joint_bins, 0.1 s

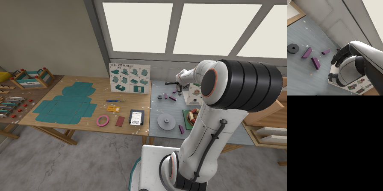R joints 6 14 117 -51 20 33, 640 -106 155, -5 -24 -97, 99 -13 -2, 33, tips 21 40 177, 33 94 178, 9 93 177, -14 57 94, -30 56 84. Torso joints 576. Base. Camera 19 163 799, 65 6 -76, 9 -100 0

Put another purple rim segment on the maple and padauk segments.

128 132 123 147 127 102 61 128 128 128 128 128 128 128 128 128 128 128 128 128 128 128 128 128 128 128
